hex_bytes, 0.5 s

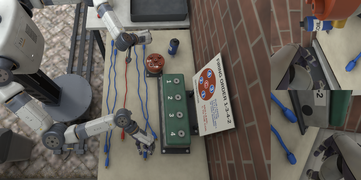R 20 958 43, -1 64 -77, 100 -1 -2, 20, tips 15 22 124, 15 71 125, 6 43 74, -10 40 66, -22 39 59. L 22 919 686, 0 68 73, -100 0 0, 20, tips 15 -22 124, 15 -71 125, 6 -44 74, -10 -40 66, -21 -39 60. Base. Camera 1031, -3 93 36, 100 3 0

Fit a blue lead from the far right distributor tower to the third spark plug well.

8A17F5894800800800C6E8008008008008008008008008008008008008008008009B57E5A0E80477281DC65800800800800800800800800800800800800800800800800800800
